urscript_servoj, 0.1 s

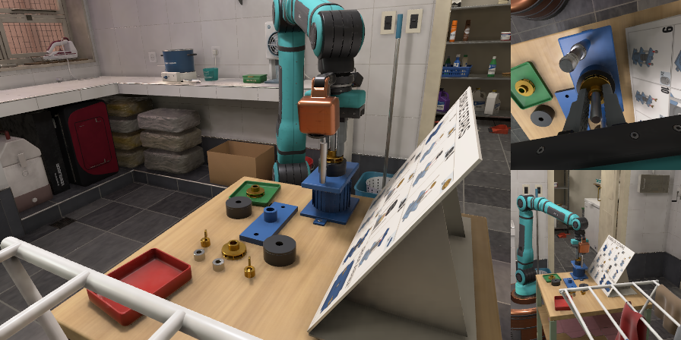R joints -13 -1 103 0 78 32, 625 134 940, 0 0 -100, 32 95 0, 20. Camera 1333 107 1170, -91 -18 -36, -18 98 -5
servoj([-0.2336, -0.0238, 1.8042, 0.0008, 1.3565, 0.5575])
rq_move(208)

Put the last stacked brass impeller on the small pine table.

servoj([-0.2341, -0.0255, 1.7734, 0.0007, 1.3893, 0.5580])
rq_move(255)
